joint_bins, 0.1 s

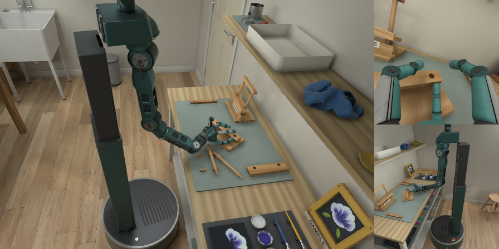R joints 30 -2 67 110 -65 -22, 530 -94 97, 98 -18 -3, -18 -96 -19, 63, tips 0 -39 152, 34 19 153, -36 21 153. Torso joints 743. Base. Camera -144 -913 1035, 33 68 -66, 92 -39 6

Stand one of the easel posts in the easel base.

135 118 150 116 129 151 126 128 128 128 128 128 128 127 128 128 128 128 128 128
